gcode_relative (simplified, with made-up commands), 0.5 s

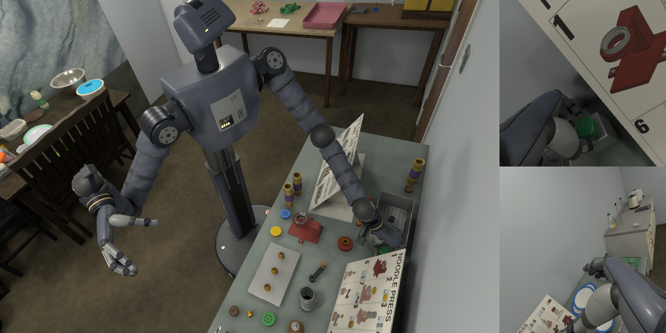R 400 -440 1383, 70 57 -44, 63 -77 1, 96, tips 15 -12 123, 21 106 124, 4 106 125, -13 107 122, -28 104 102. L 681 199 892, -1 1 -100, -90 -44 0, 19, tips 16 -24 124, 15 -71 125, 6 -43 70, -9 -40 62, -21 -39 56. Base. Camera 850 -358 1963, -59 31 -74, 60 78 -15

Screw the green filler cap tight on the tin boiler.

T2 G91 G1 X-0.3 Y-0.2 Z-0.4 A-0.2 B-0.4 C-39.9 S3.4
T2 M100 (thumb) -0.3 3.1 0.8
T2 M100 (index) 0.3 -1.8 -0.1
T2 M100 (middle) 0.0 -0.1 -3.3
T2 M100 (ring) 0.1 0.1 -3.0
T2 M100 (little) -0.5 -0.7 -1.5
